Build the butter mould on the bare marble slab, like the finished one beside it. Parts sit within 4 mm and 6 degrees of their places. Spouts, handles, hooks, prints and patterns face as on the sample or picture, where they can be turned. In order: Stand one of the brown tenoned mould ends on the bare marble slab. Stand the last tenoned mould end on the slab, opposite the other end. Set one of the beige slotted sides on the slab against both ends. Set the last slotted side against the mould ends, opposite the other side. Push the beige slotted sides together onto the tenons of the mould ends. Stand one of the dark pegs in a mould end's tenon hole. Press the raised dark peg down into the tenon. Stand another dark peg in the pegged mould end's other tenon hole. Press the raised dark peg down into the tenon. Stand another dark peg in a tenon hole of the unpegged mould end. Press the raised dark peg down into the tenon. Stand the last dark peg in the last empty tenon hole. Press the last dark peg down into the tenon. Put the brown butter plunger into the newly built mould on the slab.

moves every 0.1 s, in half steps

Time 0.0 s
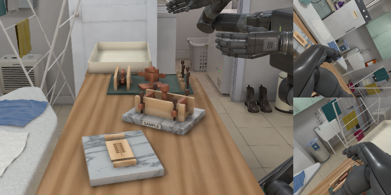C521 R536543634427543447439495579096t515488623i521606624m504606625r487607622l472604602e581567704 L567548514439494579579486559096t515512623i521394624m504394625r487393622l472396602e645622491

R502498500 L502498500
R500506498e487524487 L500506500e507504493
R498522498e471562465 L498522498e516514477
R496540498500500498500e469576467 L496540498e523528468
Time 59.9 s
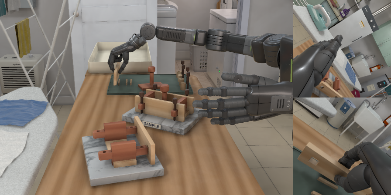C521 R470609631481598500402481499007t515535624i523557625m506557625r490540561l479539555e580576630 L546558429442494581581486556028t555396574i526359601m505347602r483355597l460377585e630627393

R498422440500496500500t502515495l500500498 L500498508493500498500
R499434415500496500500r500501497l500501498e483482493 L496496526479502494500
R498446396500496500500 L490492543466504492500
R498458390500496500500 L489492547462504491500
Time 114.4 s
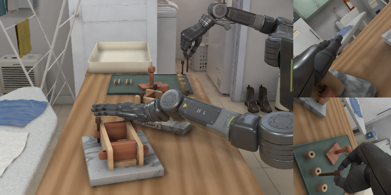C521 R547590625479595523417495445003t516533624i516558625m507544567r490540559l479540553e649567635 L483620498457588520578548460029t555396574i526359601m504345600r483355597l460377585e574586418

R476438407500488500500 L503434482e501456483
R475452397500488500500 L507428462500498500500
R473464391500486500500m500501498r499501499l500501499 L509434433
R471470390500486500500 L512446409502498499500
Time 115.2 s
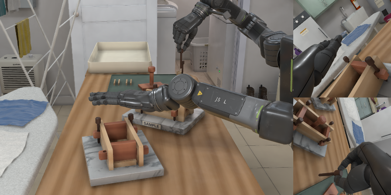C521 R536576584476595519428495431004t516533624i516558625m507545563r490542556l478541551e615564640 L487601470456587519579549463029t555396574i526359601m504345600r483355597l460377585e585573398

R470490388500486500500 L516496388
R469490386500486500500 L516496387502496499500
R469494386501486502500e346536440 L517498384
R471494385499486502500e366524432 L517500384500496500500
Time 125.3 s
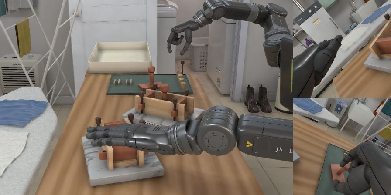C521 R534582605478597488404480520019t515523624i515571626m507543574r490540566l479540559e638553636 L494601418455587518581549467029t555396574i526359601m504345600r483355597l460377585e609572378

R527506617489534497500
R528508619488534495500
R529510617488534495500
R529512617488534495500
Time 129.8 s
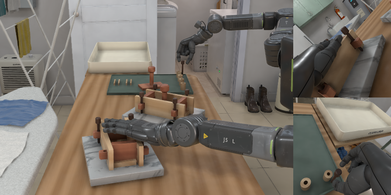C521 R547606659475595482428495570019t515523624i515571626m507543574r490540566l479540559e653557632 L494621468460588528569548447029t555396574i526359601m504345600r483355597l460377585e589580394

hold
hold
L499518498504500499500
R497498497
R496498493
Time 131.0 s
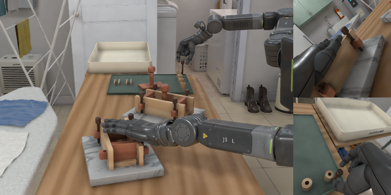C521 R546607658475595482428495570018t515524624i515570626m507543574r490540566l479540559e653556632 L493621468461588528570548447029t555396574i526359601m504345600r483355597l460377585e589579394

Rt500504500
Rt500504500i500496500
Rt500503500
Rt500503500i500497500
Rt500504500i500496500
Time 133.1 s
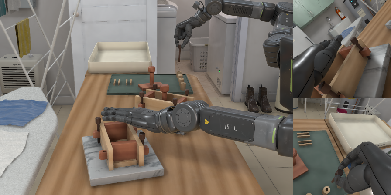C521 R540584641477595480424495565003t516533624i516559625m507544565r490541557l478541552e649551632 L493610467460588527570548447029t555396574i526359601m504345600r483355597l460377585e590575393

R462472390498488501500 L501432422502488499500
R462478388498488501500m500501499r500501499 L503450399502486499500
R461480386500488500500 L502472382502484499500e548490460
R461482386500486500500r500502499 L501484380502482499500e546496465
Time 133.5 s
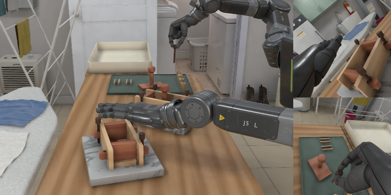C521 R532579619478595479419495558003t516533624i516559625m507545563r490542556l478541551e640548634 L494601447458588524575548455029t555396574i526359601m504345600r483355597l460377585e598570386

R462486388500486500500e424508517 L499494381502482499500e545502468
R462490388498486501500 L501498387500484500500e538508474
R462492388500488500500 L501500399500486500500e533508477
R463490392500488500500 L502498418500488500500e526506484
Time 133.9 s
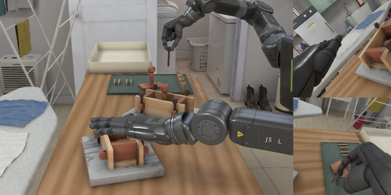C521 R525577597481595477414495551003t516533624i516559625m507545563r490543556l478541551e623551638 L494601426456587520580549464029t555396574i526359601m504345600r483355597l460377585e606571380

R471494413500490500500 L502502445500492500500e516506491
R479494437498492501500 L501498468500496500500
R485496450499494502500 L502498480500496500500
R487500458498496501500e405590489 L503498482
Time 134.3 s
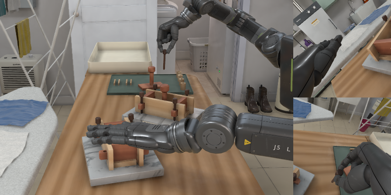C521 R520577584481595475412495547003t516533624i516559625m507545563r490543556l478541551e605559638 L494601419455588518581548467029t555396574i526359601m504345600r483355597l460377585e608572379

R484498448500494500500e375618473 L502498485
R475498424500492500500e349618444
R465492398501488502500e346576421
R463494384502486499500e372526422 L501498498
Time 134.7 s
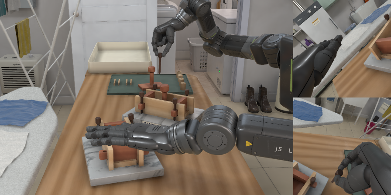C521 R515577569483595474409495541003t516533624i516559625m507545563r490543556l478541551e579579629 L493601418455588518581548467029t555396574i526359601m504345600r483355597l460377585e609572378

R465494385502486499500e404490433
R465494385501488502500t502512496e417480433
R466498387501488502500e425482431
R464500388498488501500e429488423
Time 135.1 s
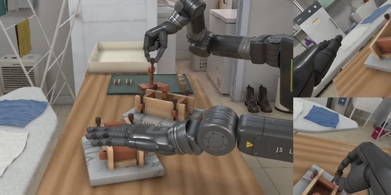C521 R507576547485595474406495533003t516534624i516559625m507545563r490543556l478541551e561577615 L494601418455588518581548467029t555396574i526359601m504345600r483355597l460377585e609572378

R462500388498488501500e434494420
R462500390498488501500
R464500390500486500500
R464500390501486502500
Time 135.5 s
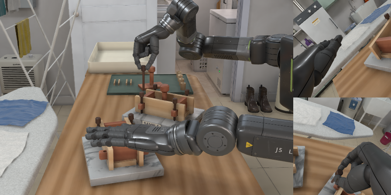C521 R500577525488595472403496525003t516534624i516559625m507545563r490543556l478541551e549576598 L493601418455588518581548467029t555396574i526359601m504345600r483355597l460377585e609572378

R464500388501488502500
R462500390499488502500
R462502390498488501500
R462504390498488501500e475488411
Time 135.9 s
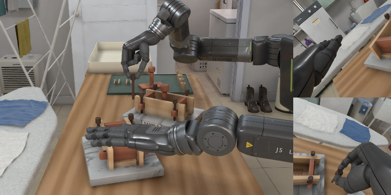C521 R492578503491595471401495517003t516534624i516559625m507545563r490543556l478541551e541575580 L493601417455588518581548467029t555396574i526359601m504345600r483355597l460377585e609572378

R464504390498488501500e481484410
R463504392499488502500
R463504392499488502500
R463508392501488502500
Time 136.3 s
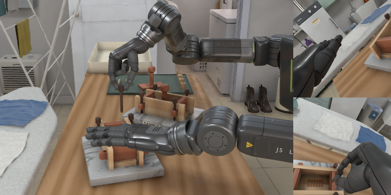C521 R485579481493595471400495508003t516534624i516559625m507545563r490543556l478541551e538571562 L493601417455587518581548467029t555396574i526359601m504345600r483355597l460377585e609572378

R463508392498488501500
R465510398498488501500
R467514405498490501500
R471518419499490502500
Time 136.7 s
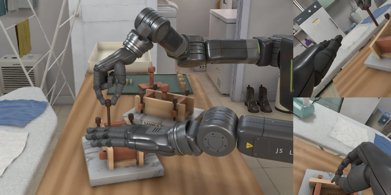C521 R478582460496595470400496500003t516534624i516559625m507545563r490543556l478541551e540568541 L493601417455588518581548467029t555396574i526359601m504345600r483355597l460377585e609572378

R476522434499492502500
R483526459e516496455
R492526480498498501500e508498479
R496516495e503500495
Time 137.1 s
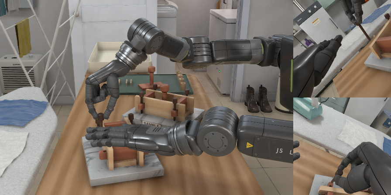C521 R475587452496595470400495497003t516534624i516559625m507545563r490543556l478541551e543567531 L493601417455587518581548467029t555396574i526359601m504345600r483355597l460377585e609572378

hold
hold
hold
hold
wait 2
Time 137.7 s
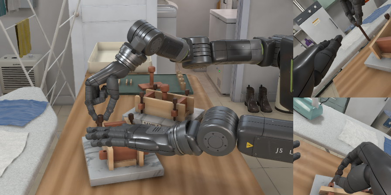C521 R475587452496595470400495497003t516534624i516559625m507545563r490543556l478541551e543567531 L494601417455587518581548467029t555396574i526359601m504345600r483355597l460377585e609572378

R504498507
R505498509
hold
hold
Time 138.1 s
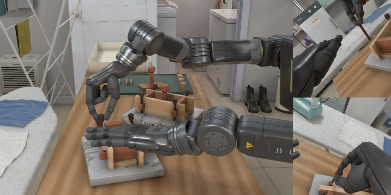C521 R475587453496595470400495497003t516534624i516559625m507545563r490543556l478541551e543567532 L493601417455587518581548467029t555396574i526359601m504345600r483355597l460377585e609572378

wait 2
R503502503
R503506503502500499500
R504510505
R506510505
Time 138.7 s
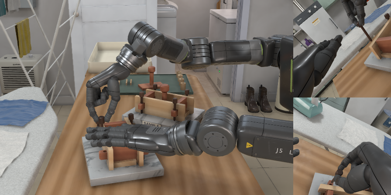C521 R475589453496596471400495497003t516534624i516559625m507545563r490543556l478541551e543568532 L493601417455587518581548467029t555396574i526359601m504345600r483355597l460377585e609572378

R506510505
R506508505
R507508504
R507510502
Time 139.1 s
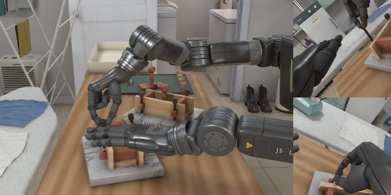C521 R476591453496596471400495497003t516534624i516559625m507545563r490543556l478541551e542570534 L493601417455587518581548467029t555396574i526359601m504345600r483355597l460377585e609572378

R505508503
R501508504
R501506504
R501506504
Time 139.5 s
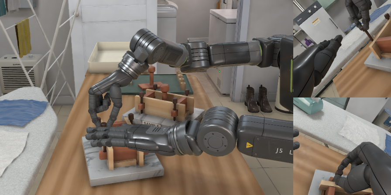C521 R476593453496596471400495497003t516534624i516559625m507545563r490543556l478541551e542571534 L493601417455587518581548467029t555396574i526359601m504345600r483355597l460377585e609572378

R503506503
R503506503
hold
R501498504
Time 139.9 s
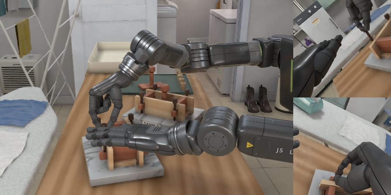C521 R476594453496595471400495497003t516534624i516559625m507545563r490543556l478541551e542572535 L494601417455587518581548467029t555396574i526359601m504345600r483355597l460377585e609572378

R501498502
hold
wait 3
Rt501510497i501490497
Rt500504499i500495499
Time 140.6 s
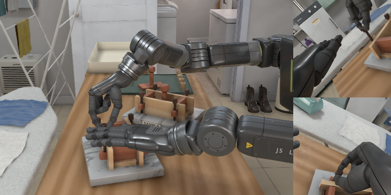C521 R476594453496596471400495497003t516534624i516559625m507545563r490543556l478541551e542572534 L494601417455587518581548467029t555396574i526359601m504345600r483355597l460377585e609572378

Rt500499500i500501500
hold
Rt500498500i500502500
Rt500498500i500502500
Rt500496500i500504500
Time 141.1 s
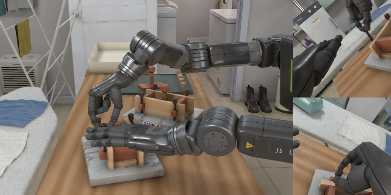C521 R476594453496596471400495497008t516531624i516562625m507545563r490543556l478541551e542572534 L493601417455587518581548467029t555396574i526359601m504345600r483355597l460377585e609572378

Rt500491500i500510500m500500502r500498504l500499502
Rt499485500i499515500m500499507l500498505
Rt499487500i499514500m499499509r500498507l500499504
Rr500500504
